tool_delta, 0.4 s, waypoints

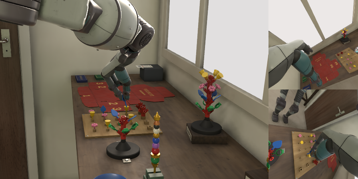R -28 332 1098, 31 92 23, -82 14 56, 0, tips 21 50 153, 25 68 155, 9 56 79. L -212 -74 1423, 0 100 0, -97 0 -24, 119, tips 22 14 152, 30 -130 154, 6 -130 154. Camera 463, 1 27 96, 100 -2 0

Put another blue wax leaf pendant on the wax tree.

R550469467496489449500t502510497i502488496m500499500 L500500500
